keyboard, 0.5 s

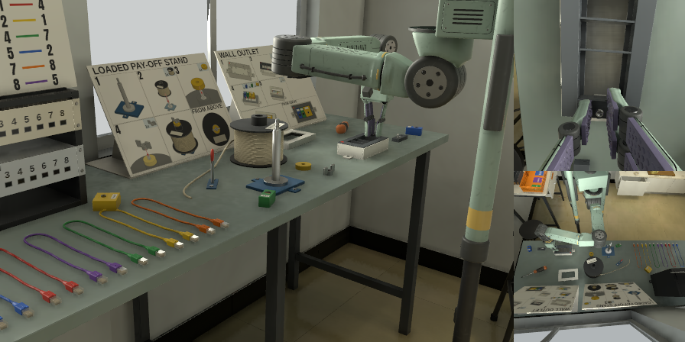R 356 409 1677, 0 100 0, -81 0 58, 16. Base. Camera 464, 0 31 95, 100 -1 0

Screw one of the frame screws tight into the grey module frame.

> d6 r2 s1 q61
